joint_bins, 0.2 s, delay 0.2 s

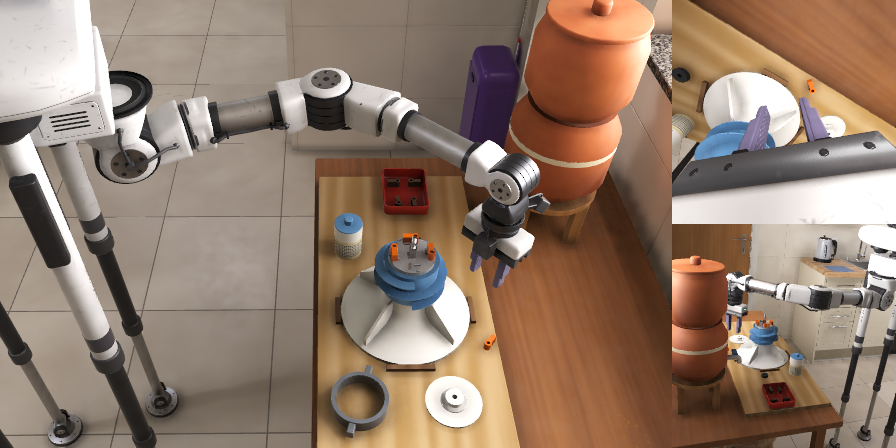R joints -4 95 92 63 84 91 -86, 812 -301 161, -1 1 -100, 45 -89 -1, 40. Torso joints 627. Camera 326 -967 1078, 20 67 -72, 96 -29 1

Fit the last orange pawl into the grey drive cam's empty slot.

140 119 133 113 131 121 123 93 128
